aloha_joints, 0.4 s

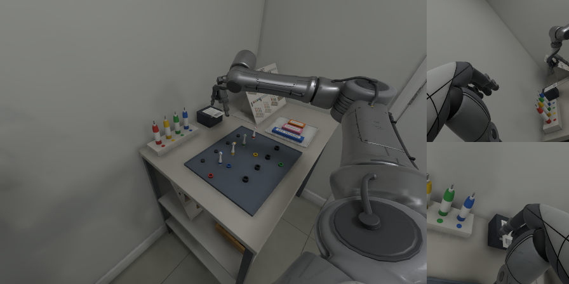R joints 64 81 -57 101 70 -61 46, 713 -443 206, 3 5 -100, 100 -7 3, 71, tips 9 -9 133, 19 110 135, 5 47 86, -11 43 71. L joints 42 31 23 133 80 -93 4, 561 225 369, 42 -51 -75, -44 61 -66, 104, tips 9 10 133, 25 -112 135, 6 -113 135, -11 -113 131. Torso joints 678. Base. Head -32 37. Camera 129 -47 550, 67 -42 -61, -53 -85 0
[0.736, 0.544, 0.410, 2.319, 1.388, -1.626, 0.068, 1.00, 0.009, 0.010, 0.133, 0.025, -0.112, 0.135, 0.006, -0.113, 0.135, -0.011, -0.113, 0.131, 1.117, 1.415, -0.996, 1.766, 1.225, -1.057, 0.807, 0.68, 0.009, -0.009, 0.133, 0.019, 0.110, 0.135, 0.005, 0.047, 0.086, -0.011, 0.043, 0.071, 0.678, 0.000, 0.000, 0.000, -0.560, 0.647]

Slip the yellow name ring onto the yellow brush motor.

[0.737, 0.544, 0.410, 2.320, 1.388, -1.626, 0.068, 1.00, 0.009, 0.010, 0.133, 0.025, -0.112, 0.135, 0.006, -0.113, 0.135, -0.011, -0.113, 0.131, 1.111, 1.421, -0.995, 1.774, 1.224, -1.053, 0.810, 0.65, 0.010, -0.004, 0.134, 0.017, 0.107, 0.135, 0.006, 0.047, 0.080, -0.011, 0.043, 0.071, 0.678, 0.000, 0.000, 0.000, -0.559, 0.647]
